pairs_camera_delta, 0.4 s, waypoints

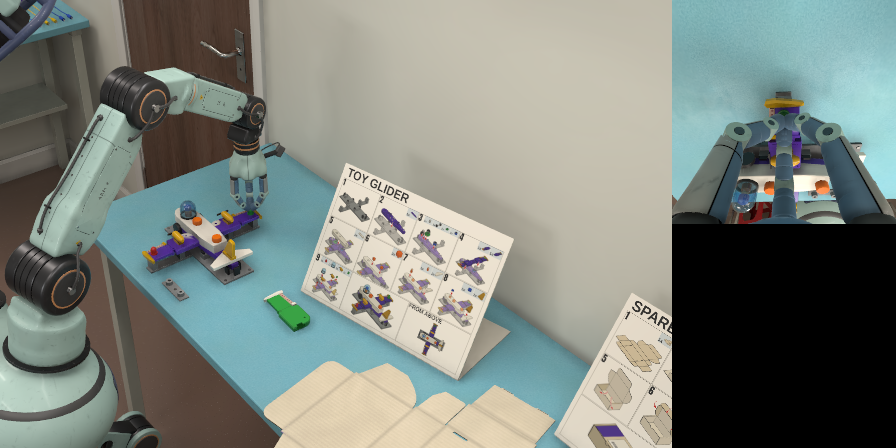R -204 -48 2206, 0 82 57, 11 57 -82, 0, tips 0 -6 147, 6 4 147, -7 4 147. Base. Camera 1300, 0 -82 -57

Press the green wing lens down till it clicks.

position x=-7 y=-18 z=-21 rotation rx=+0.0 ry=-4.8 rz=-3.3 grip=+16 thumb thumb_x=+0 thumb_y=-9 thumb_z=-1 index index_x=+7 index_y=+4 index_z=-1 middle middle_x=-7 middle_y=+4 middle_z=-1
